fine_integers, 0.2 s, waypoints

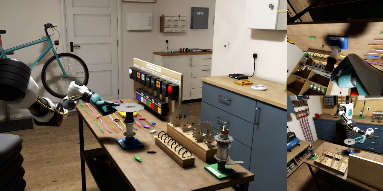R 536 -403 183, -27 -93 23, 9 -26 -96, 0, tips 15 42 125, 17 52 125, 6 45 63, -10 43 56, -22 42 51. Base. Camera -780 -616 581, 97 7 -25, 7 -100 1
53601,-40318,18253,-4231,-18483,23867,0,1522,4190,12457,1659,5201,12498,632,4493,6315,-988,4315,5581,-2198,4196,5091,0,0,0

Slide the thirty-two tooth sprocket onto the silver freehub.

53666,-40381,17788,-4137,-18167,23889,0,2176,7602,10652,2351,2235,10728,630,4495,6307,-1001,4253,5597,-2129,4115,5076,1,1,0
